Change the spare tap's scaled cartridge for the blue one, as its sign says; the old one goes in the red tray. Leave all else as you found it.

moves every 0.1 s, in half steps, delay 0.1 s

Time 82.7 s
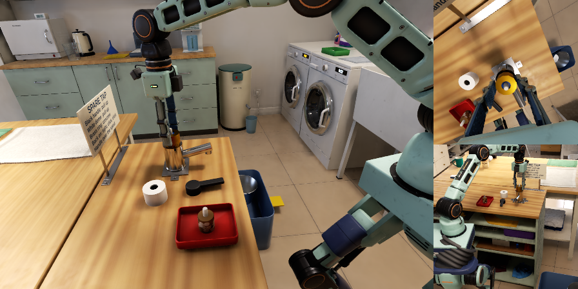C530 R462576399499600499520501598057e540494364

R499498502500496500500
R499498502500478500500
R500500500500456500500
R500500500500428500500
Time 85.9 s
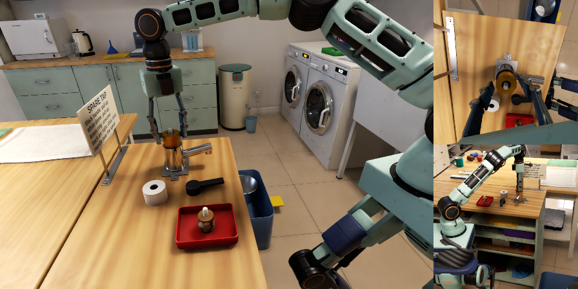C530 R462576399499600500587501550065e549500391

R500500500500398500500
R500500500499416502500e504512517
R500500500499440502500
R500500500500468500500
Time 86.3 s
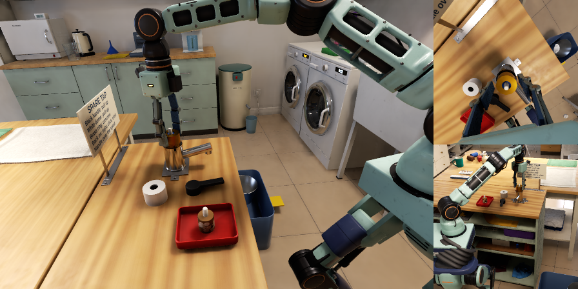C530 R462576399500600500533500595065e549502394

hold
hold
R500500500500500500460
R500500500500500500460
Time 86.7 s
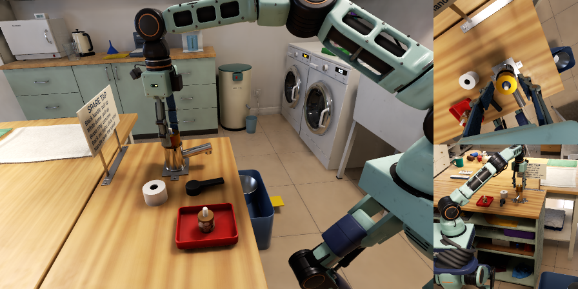C530 R462576399500600500519500598065e549503394

R500500500500502500460
R500500500500502500460
R499500497500500500490
R499500497500500500490
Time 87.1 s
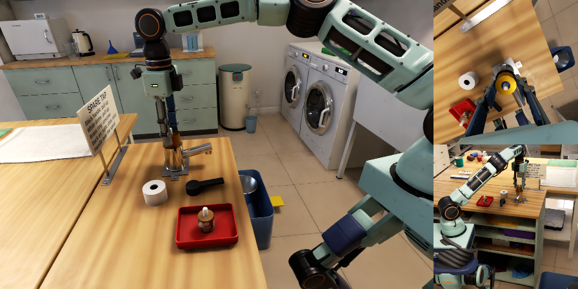C530 R462576399500600500519500598049e549503394

R499500497500504500490
R499500497500522500500
R499500497500546500500
R499500497500576500500
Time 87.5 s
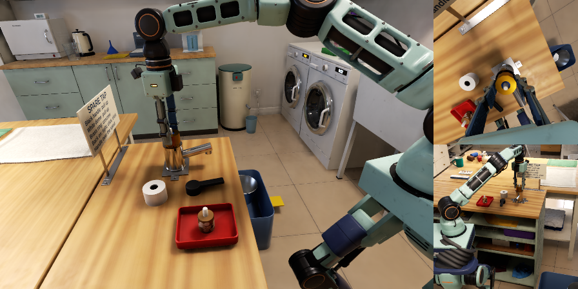C530 R462576399500600500526500597048e549503394

R499500497501602498500
R499500497501612498500e497490486
R499500497501612498500
R499500497501612498500
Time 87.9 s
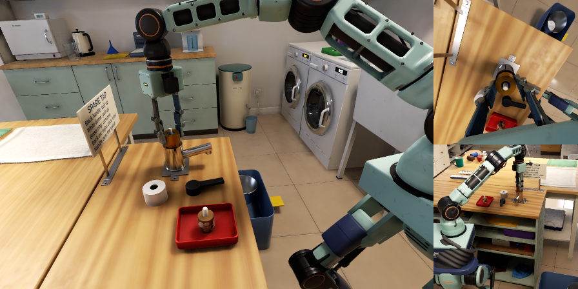C530 R462576399499600500581501559048e549500392

R499500497499610497500
R498500496500612496500
R498500496500614496500
R498500496500610496500
